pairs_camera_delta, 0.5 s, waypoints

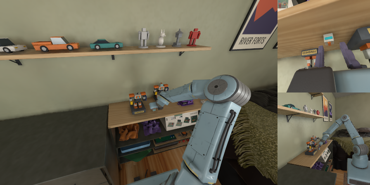R 154 126 792, -10 46 88, -98 13 -18, 39. Base. Camera 586, 0 -84 -55

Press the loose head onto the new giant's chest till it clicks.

position x=-7 y=+14 z=+26 rotation rx=+0.1 ry=+0.0 rz=+0.0 grip=-4 | base forward=+0 left=+0 turn_left=+0.0
